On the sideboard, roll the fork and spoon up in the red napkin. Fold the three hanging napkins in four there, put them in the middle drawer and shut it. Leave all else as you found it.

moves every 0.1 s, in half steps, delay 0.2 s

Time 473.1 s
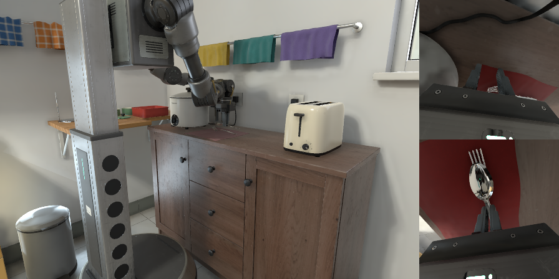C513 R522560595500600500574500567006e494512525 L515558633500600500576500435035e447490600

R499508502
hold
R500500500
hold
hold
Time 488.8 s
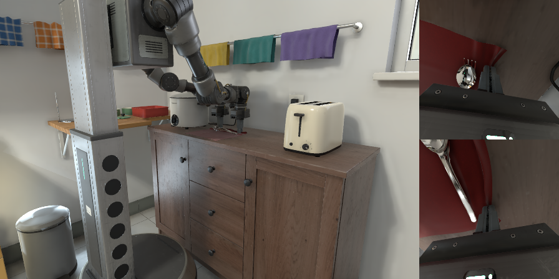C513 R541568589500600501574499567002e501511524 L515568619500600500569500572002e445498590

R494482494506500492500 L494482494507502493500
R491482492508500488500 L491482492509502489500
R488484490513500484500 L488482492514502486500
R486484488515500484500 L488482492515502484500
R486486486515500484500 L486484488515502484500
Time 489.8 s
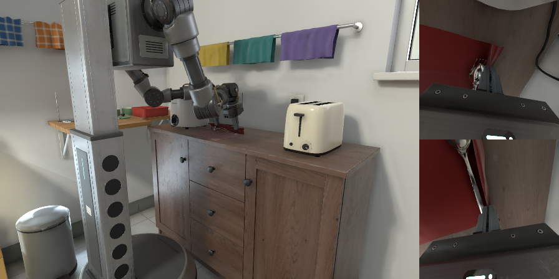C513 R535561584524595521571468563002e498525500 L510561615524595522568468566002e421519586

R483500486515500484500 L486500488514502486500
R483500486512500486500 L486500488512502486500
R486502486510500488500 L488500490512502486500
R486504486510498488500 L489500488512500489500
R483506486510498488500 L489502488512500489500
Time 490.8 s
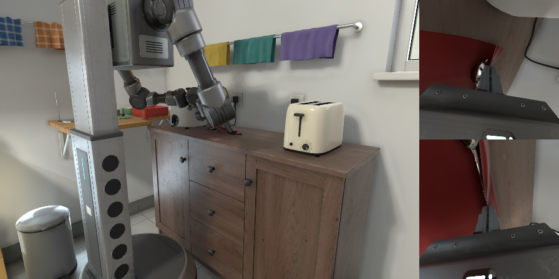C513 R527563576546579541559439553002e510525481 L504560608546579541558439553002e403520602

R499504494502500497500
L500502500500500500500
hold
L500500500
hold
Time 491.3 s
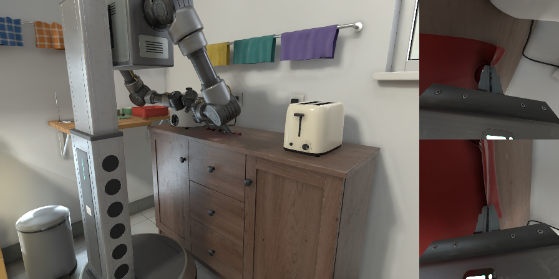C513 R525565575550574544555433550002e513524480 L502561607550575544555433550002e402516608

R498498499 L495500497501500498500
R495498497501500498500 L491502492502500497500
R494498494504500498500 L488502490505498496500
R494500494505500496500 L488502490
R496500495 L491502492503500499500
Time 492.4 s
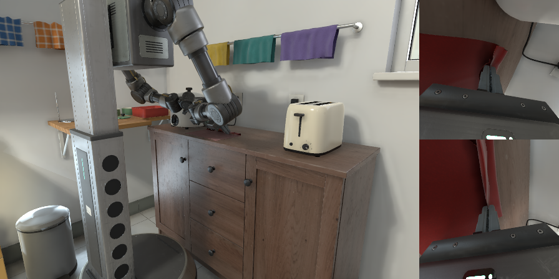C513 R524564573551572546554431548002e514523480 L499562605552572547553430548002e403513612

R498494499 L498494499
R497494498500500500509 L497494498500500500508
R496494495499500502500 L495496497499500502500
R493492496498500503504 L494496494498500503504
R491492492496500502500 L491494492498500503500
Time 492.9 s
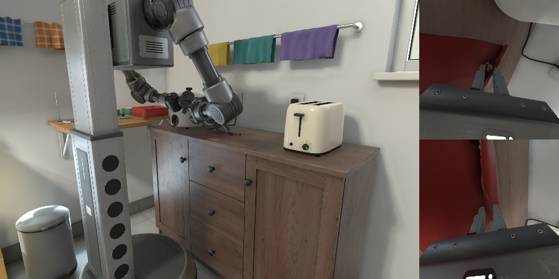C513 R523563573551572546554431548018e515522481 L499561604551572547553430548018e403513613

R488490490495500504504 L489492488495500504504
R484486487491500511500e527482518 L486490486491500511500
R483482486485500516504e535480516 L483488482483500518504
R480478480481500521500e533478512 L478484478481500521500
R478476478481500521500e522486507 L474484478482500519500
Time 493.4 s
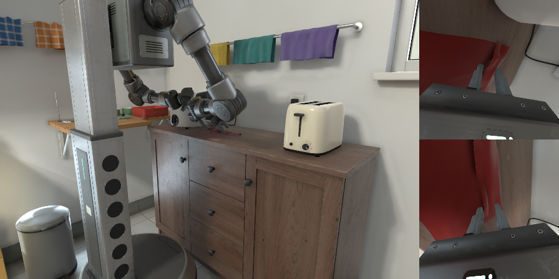C513 R520560570546578542558438552030e519520484 L496559601546578542558437552030e400516610

R484482487e509494501 L484490487491500511500
R493492496495500504500e501498498
Re497502501 L499500502
hold
R498502499499500502500 L498500499499500502500
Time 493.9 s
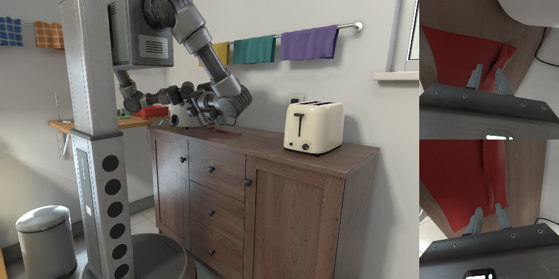C513 R517556567537587533564450558030e524516486 L492556598538586534564449558030e397524595

R486506488492500509500 L484502487492498509500
R472510477483502518500 L469508475483496518500
R466510475481502521500 L462512470481496521500
R469512477481502521500e477514509 L465512472478496522500
R474514478480502523500e476512511 L469514477478496522500
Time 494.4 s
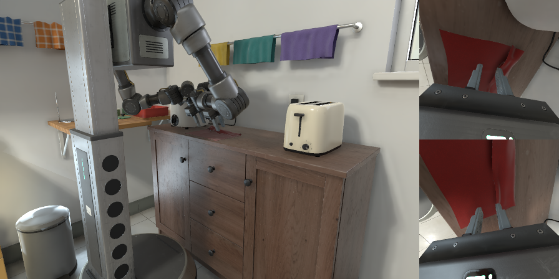C513 R513558564529592526569461561030e521518486 L487557594529592527567460563030e397527589

R476516482480504523500 L474516478480496523500
R479516484481504521500e464518507 L478516483481498521500
R481518485481502521500e456522502 L479516484481498521500
R484518487485500516500e453522498 L481518485485498516500
R486520488491500511500e458518494 L484520487490498512500
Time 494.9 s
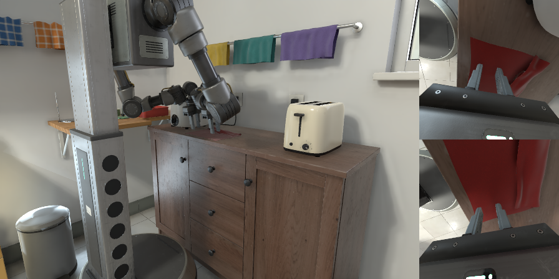C513 R506562559510599509576487564030e513522488 L480561589510599509570487570030e400530575

R489522491493500507500e464516496 L489522491493500510500
R491522492493500507500e469512499 L493520493494500508500
R493514496e480508501 L495514497
R498504499499500502500 L498504499497500501500
R500500500
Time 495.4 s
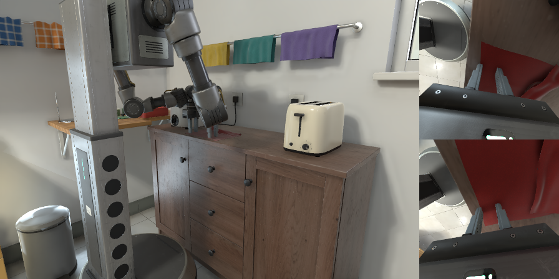C513 R503567556500600500576500565030e503527487 L477567586500600501570500571030e403530571

L500500500500500500500
L500500500
R500502500 L502502501
R500504500 L500504500
R500506500 L500504500
R500504500 L500504500
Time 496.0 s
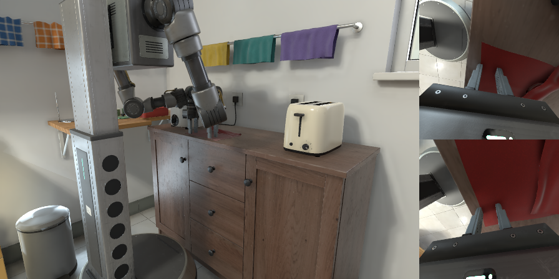C513 R503567556500600500576500565030e502527487 L477567586500600500570500571030e403530570

R500504500500500500497 L500506500
R500506500 L500506500
L500506500500500500497
L500506500500500500496
hold
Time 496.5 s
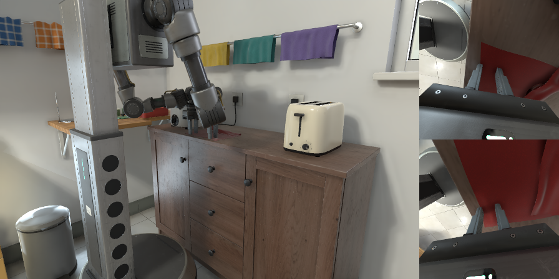C513 R503568556500600500576500565027e501527487 L477568586500600500570500571030e403530570

hold
hold
hold
R500506500500500500495 L500506500500500500495
R502506501 L501506503
R503506502500500500490 L504506505500500500495
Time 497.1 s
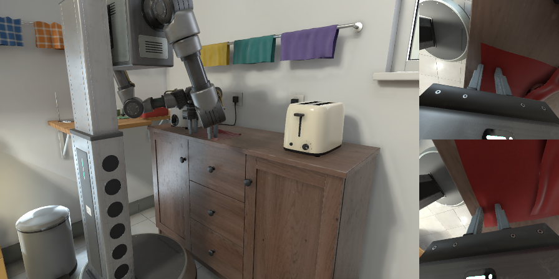C513 R503568556500600500576500565027e501527487 L477568586500600500570500571022e403530570

R507506504 L506506506
R508506506500500500495 L506506506500500500495
R508506506 L506506506
R507506504500500500496 L506506506502500501496
R507506504 L504506508
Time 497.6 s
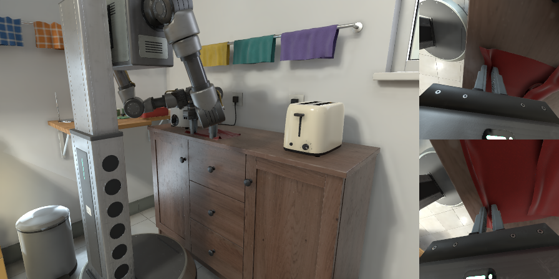C513 R504568557500600500576500565012e501527487 L478568587500600500571500571012e404530570

R507506504498500499495 L503506507500500500495
R507506504 L503506507
R505504503 L504506505
hold
R503506502
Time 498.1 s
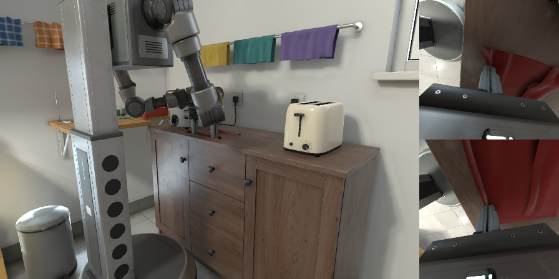C513 R505568558500600499576501565002e501527489 L479568588500600500571500571002e405529570

R503506499
hold
hold
R506496502503500495500 L502496504505500496500
R509486504508500491500 L504488508508502491500
R510478507509498489500 L508480510509502489500
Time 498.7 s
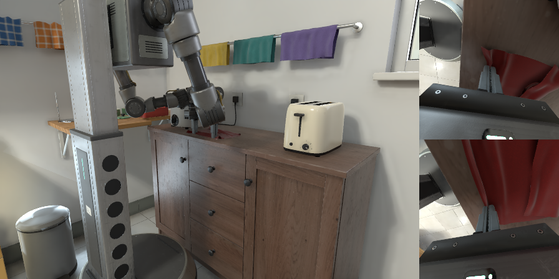C513 R505568558500600500576500565002e501527489 L479568588500600500571500571002e405529570

R510476507509498489500 L509476508508502491500
R515474510509498489500 L512472510508502491500
R517472514508498491500 L516472515508502491500
R522470517508498491500 L522472522508502491500
R526470522508500491500 L525472524508502491500
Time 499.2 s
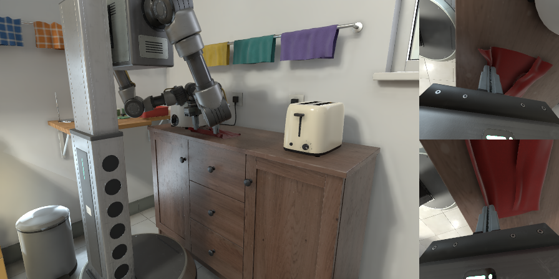C513 R508562561510599509575487565002e506526487 L482562590509599508571487569002e403529574

R528474523508500491500 L526474522510500492500
R529480522507498490500 L527478525510500492500
R530484524 L528484526
R531488525 L530490527501502498500
R535490528499500502500e498492532 L532492528499502502500
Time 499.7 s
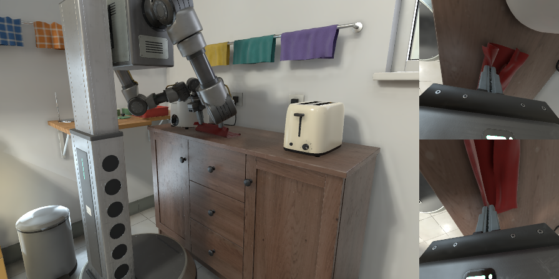C513 R515555566517597516572477565002e511523489 L489555596517597516571477567002e406527579

R536492529 L533492529
R535492530497500501500 L532492531499500502500
R536494529497500501500 L534492532499502502500
R535494528 L532496531499502502500
R533498526499502502500 L532496528499500502500
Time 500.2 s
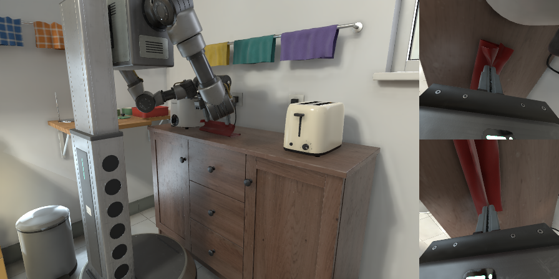C513 R524553574516598515572478565002e509521497 L498553604516598515572478566002e415523580

R533502526495502504500 L530500527497500505500
R531506525493500507500 L528506526493500510500
R530512524492500509500 L527512528491500511500
R529518522489500509500 L527514525491500511500
R529522522489500509500 L525518524491500511500
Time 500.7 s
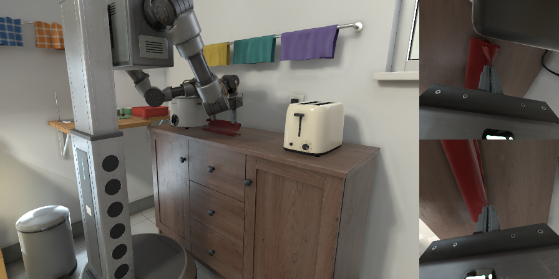C513 R534554582510599510574486566002e505518511 L507554612510599509573486567002e429515582

R527526520490500508500 L525524524492500512500
R527530520492500509500 L523528523493500510500
R525530517492500509500 L520528520492500509500
R513520509 L511518512
L504506505
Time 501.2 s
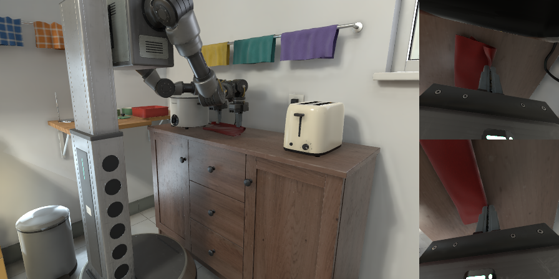C513 R540560587501600502574498567002e502512522 L513560617502600502574498567002e440506585

hold
R502498497498500499500
hold
hold
hold
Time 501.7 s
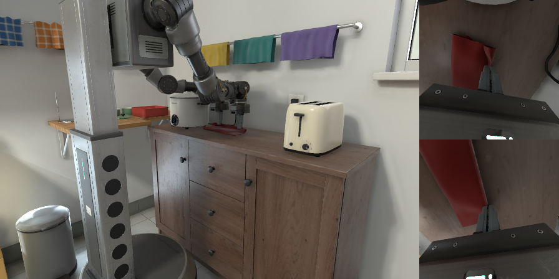C513 R541562588500600500574500567002e502509525 L514561618501600500574500567002e443502586

R505502503501500498500 L504502505
R509504511502500497500 L509504508503500499500
R513506513503500495500 L512506510504500498500
R513508513503500495500 L512508510504500498500
R511508509503500495500 L512506510504500498500
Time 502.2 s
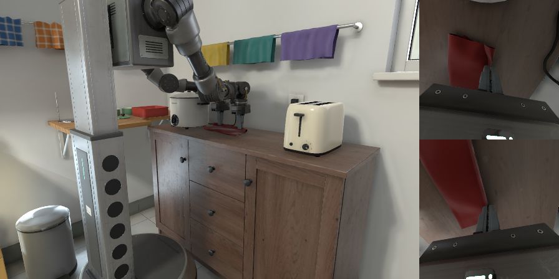C513 R543563590501600502574498567002e502508527 L516562620501600501574498567002e445500587

R509506508503500495500 L512506508505500496500
R507506507503500495500 L510506507503500495500
R507506507503500495500 L509508508502500497500
R507508507 L509508508502500497500
R507508507502500497500 L508508506502500497500
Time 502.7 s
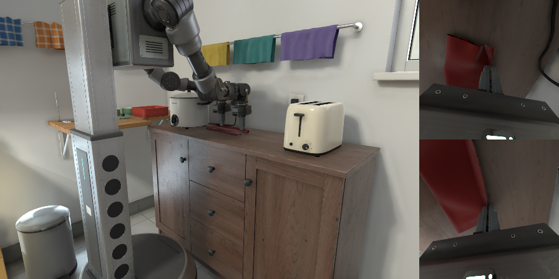C513 R545565593505600504574493567002e501507528 L519564622504600504574494567002e447497588

Re496496507 L503506502502500497500
hold
hold
hold
hold
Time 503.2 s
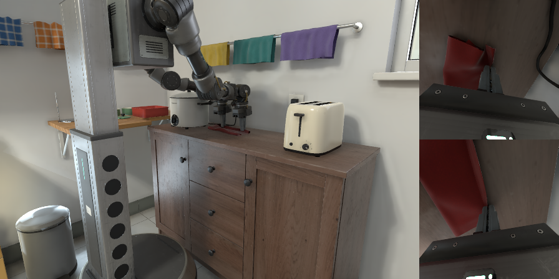C513 R546566594507600505574491567002e500506530 L520565623506600506574492567002e447497588

R503500499500500500510 L502500501500500500510
R502500501500500500512 L502498501500500500512
R502498501 L502496501
R502496501500500500516 L502496501500500500506
R502492501 L502492501
R502486501500500500506 L502488501500500500506
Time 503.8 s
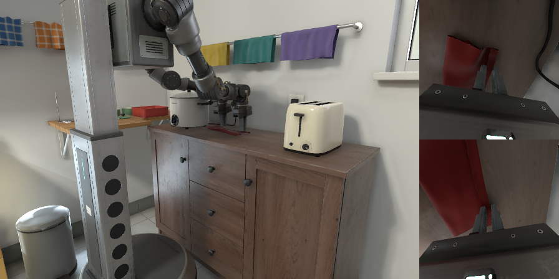C513 R546566594507600505574491567014e500506530 L520565623506600506574492567014e447496588

R502482501 L502484501
R500478500500500500514 L500480500500500500515
R494474494499500502500 L494476494499500502500
R487474487498500503515 L487476487498500503515
R481476478498500503500 L481478478498500503500
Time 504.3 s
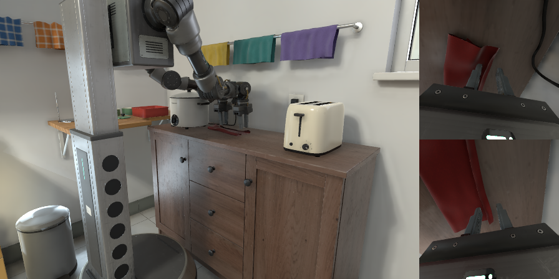C513 R547561594507600505574491567040e502506529 L521561623506600506574492567041e447497588

R475480472498500503508 L477482473497500505508
R473490472497502505500 L478492471497502505500
R476498475 L482496476498502503500
R486500486498502503500 L487500487
Le494504506
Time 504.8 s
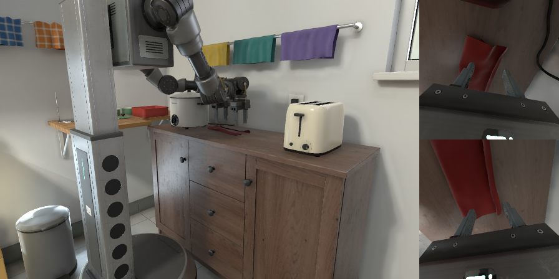C513 R541556588504600503575495566062e504511522 L516556617503600503575496567062e442503585

hold
R500500500498500499507 L499500502497500501507
R494500491497500501500 L494500491497502501500
R484500480498502503500 L486500481498502503500e489512498
R483500482 L485500483e492508502
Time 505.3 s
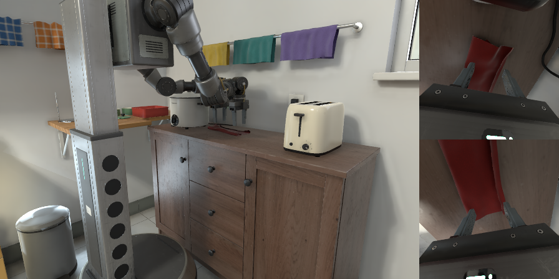C513 R540556587503600502575496566062e504511521 L514556616502600502575497567062e441504586

Le498498506
R498500499 L498500499
Le507490512
Le511486517
Le511484517
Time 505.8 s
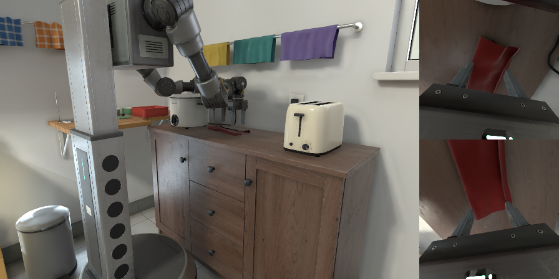C513 R537556584502600501576498565069e505513518 L512556613500600502575499566069e440505586

R497500498500500500507 L497500498497502501507e508486513
R487500487499502502500 L491498489e501498498
R481500478 L483498482498502503500e497508486
R487498484499502502500 L487500484e498506489
hold
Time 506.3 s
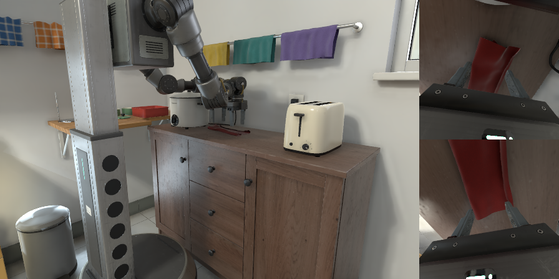C513 R536556582501600501576499565070e505514517 L511556612500600501576499565076e442502588

hold
R499502502
hold
hold
hold
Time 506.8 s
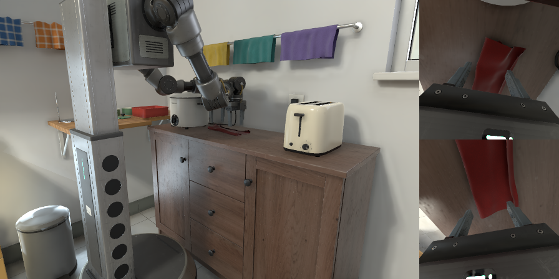C513 R535556581500600500577500564076e506515515 L510556611499600500576501565076e442503587

hold
R500500500500500500504 L500502500498500499504
R498504499 L502504501
R497508498 L503508499500502500500
R496512499500502500500 L503510499
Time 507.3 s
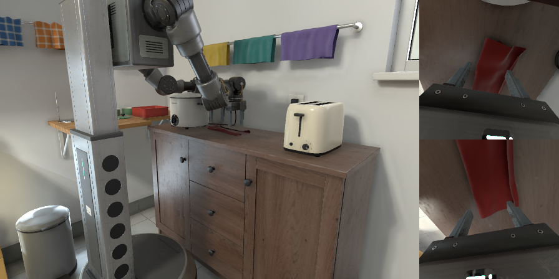C513 R535556580500600500577500564076e506515515 L510556611499600500576501565076e442503587

R497512501 L503512499501502498500
R498510499500502500504 L502512501499502497504
R498510499 L500512500
R498510499500502500500 L500510500500502500500
R498510499 L503510499500504500500
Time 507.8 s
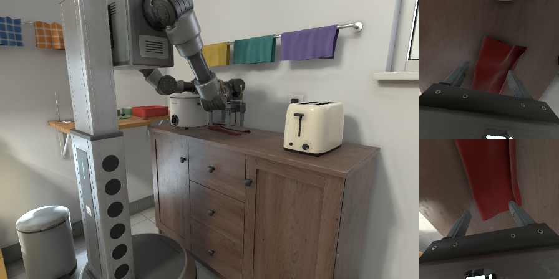C513 R534559580500600500577500563084e504515515 L511559610500600500577500563084e441503588

R498512499500502500500 L503510499
R498512499 L503510499
R498510499 L500510500
R500510500 L500510500
R500512500 L498512499
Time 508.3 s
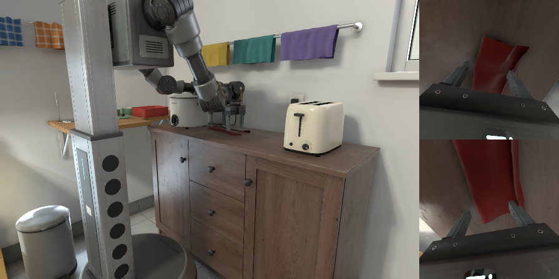C513 R533562580500600500578500562084e502516515 L511562610500600500578500562084e441502590

R500512500 L500512500
R500512500 L500512500
R500512500 L500512500
R498510499 L500510500
R500510500 L500510500
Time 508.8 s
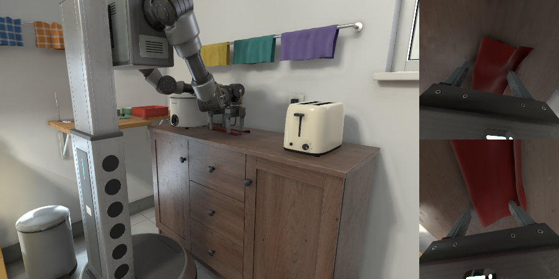C513 R533565580500600500578500562084e500516516 L511565610500600500578500562084e441502590

R500508500 L500508500
hold
hold
R500500500
hold
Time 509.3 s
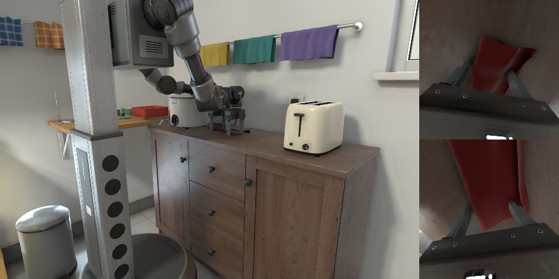C513 R533568580500600500578500562084e499517516 L511568610500600500578500562084e441502591

R498500499500502500496 L498500499500502500496
R495500497 L495500497
R493500496 L493500496
R492498494500498500496 L496500495501500498496
R493500493500498500496 L498498496501500498496
R496500495500500500496 L497500498500500500496
R497500498500502500496 L498500499500500500496
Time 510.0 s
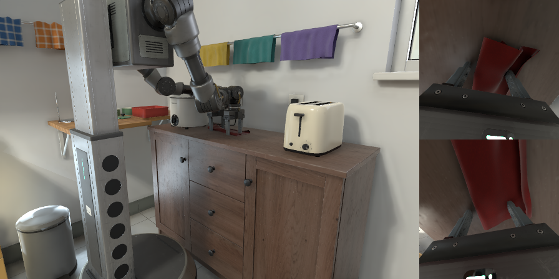C513 R532568579500600500578500562076e499518515 L510568609501600500579500561076e440504590

R498500499500500500496 L498500499500500500496
R500500500500500500496 L498500499500500500496
R500500500500500500496 L498500499499500502496
R500500500500500500496 L500500500500500500496
R498500499500500500496 L500500500500500500496
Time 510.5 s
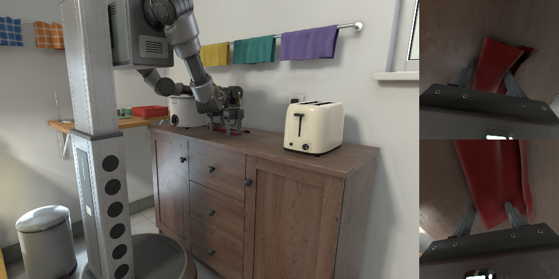C513 R531568579500600500579500562066e498518514 L510568609501600500579500561067e439505590

R498500499500500500496 L500500500500500500496
R500500500498500499496 L500498500500500500496
R501500498498500499496 L500500500500500500496
R500498500500500500496 L500500500500500500496
R500500500502500501496 L500500500500500500496
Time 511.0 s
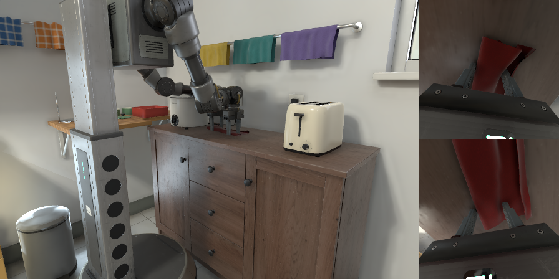C513 R531568578501600500579500562056e498518514 L510568609500600500579500561057e439504590

R500500500500500500496 L498500499500500500496
R500500500500500500496 L498500499500500500496
R500498500500500500496 L500500500
R500500500500500500496 L500500500500500500497
R500500500500500500496
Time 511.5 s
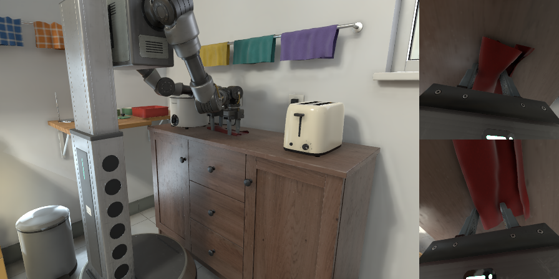C513 R531568578500600500579500562046e499518514 L510568609500600500579500561049e439505590

R500500500500500500496
hold
hold
hold
R498500499500500500496 L500500500500500500496
hold
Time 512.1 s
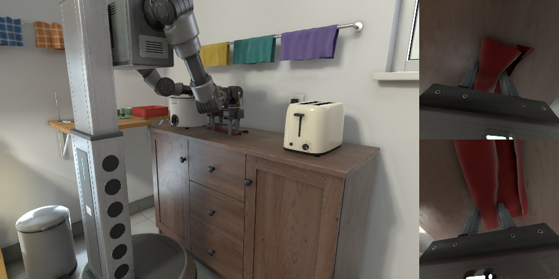C513 R531568578500600500579500562040e499518514 L510568609500600500579500561046e439505590

R500500500500500500496 L500500500500500500497
hold
R500500500500500500497
hold
hold
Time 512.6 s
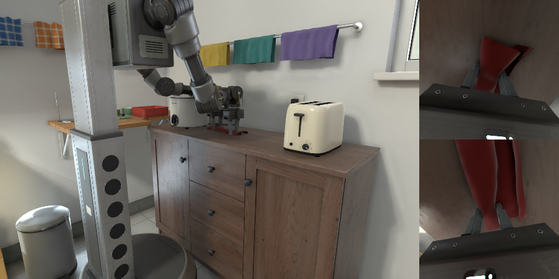C513 R531568578500600500579500562029e499518514 L510568609501600500579500561042e439504590

hold
R500500500500500500496 L500500500500498500496
hold
R500500500500500500496
hold
R498502499499500502496
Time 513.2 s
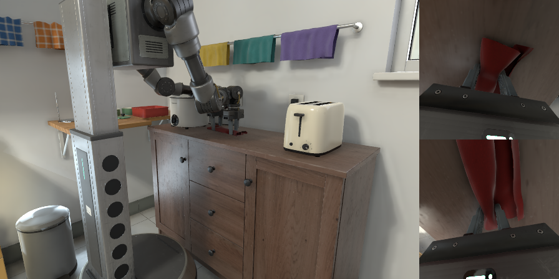C513 R531567578500600500579500562025e499518514 L510568609500600500579500562041e439504590

hold
R499506497500500500496 L500500500500500500496
R501504498500500500500 L500500500500500500506
R501504498500500500496
hold
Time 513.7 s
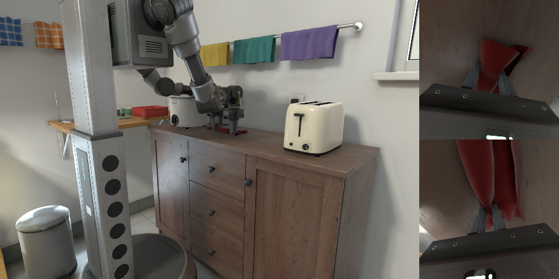C513 R531567578500600500579500562016e499518514 L510568609501600500579500562039e439505589

R500504500500500500497
L502500501
R500504500500500500497
hold
hold
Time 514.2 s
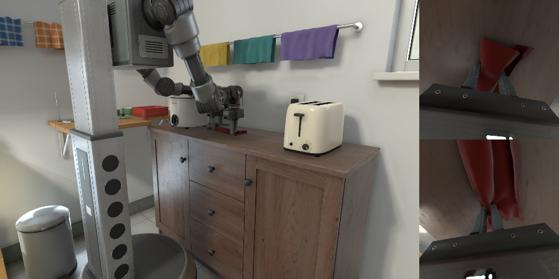C513 R531567578500600500579500562008e499518514 L510568609500600500579500562039e439505590

hold
R500504500499498502497
R500498500501498498500 L502496501501500498500
R502490501503500495500 L502488501503500495500
R504484501504500493500e513500492 L503480502504500493500
R506478502506500494500 L505478503507500493500
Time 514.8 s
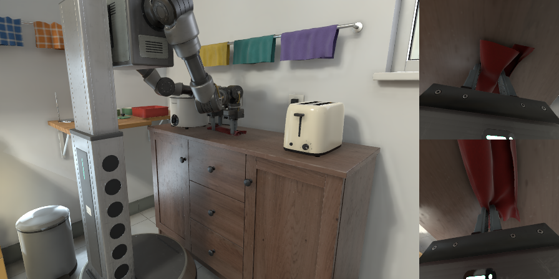C513 R531567579501600500579499562006e499518513 L510567609501600500579499562039e439505589

R507476504506500494500 L505478503507500493506
R507478504506498494500 L506480502506500494500
R510476507508498491500 L509480504508498491500
R510476507512498486500 L511478505512498486506
R514476507514498483497 L513478506513498484500
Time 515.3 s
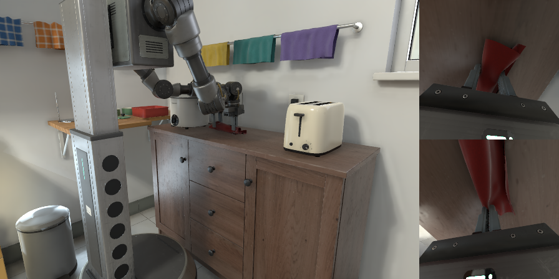C513 R533562579506600506578492562004e502518511 L511562610507600506579491561037e436508588

R516476508514498483500 L516480505514498483506
R519476510515498484500 L517478507514498483500e476516508
R524478511515498484506 L519478508514496483506e476514511
R526476512515498484500 L521480509514496483500e479508517
R526476512514498483500 L523480508514498483500e480504523
